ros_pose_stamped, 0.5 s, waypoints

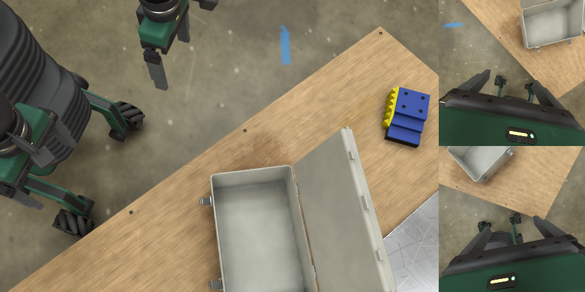R 413 -179 519, 0 0 -100, 0 -100 0, 110. L 521 114 505, 0 0 -100, 0 -100 0, 110. Base. Camera 770 -295 1163, -14 37 -92, 94 33 -1
right_pose: {position: {x: 0.4126, y: -0.1793, z: 0.5191}, orientation: {x: 1.000, y: 0.000, z: -0.001, w: 0.000}}
right_gripper: {position: 0.1100}
left_pose: {position: {x: 0.5207, y: 0.1144, z: 0.5052}, orientation: {x: -1.000, y: 0.000, z: 0.000, w: 0.000}}
left_gripper: {position: 0.1100}
base: {forward: 0.0000, left: 0.0000, turn_left: 0.000}

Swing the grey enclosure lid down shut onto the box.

right_pose: {position: {x: 0.4123, y: -0.1810, z: 0.5188}, orientation: {x: 1.000, y: 0.000, z: -0.001, w: 0.000}}
left_pose: {position: {x: 0.5205, y: 0.1128, z: 0.5059}, orientation: {x: -1.000, y: 0.000, z: 0.000, w: 0.000}}
base: {forward: 0.0044, left: 0.0155, turn_left: -0.042}
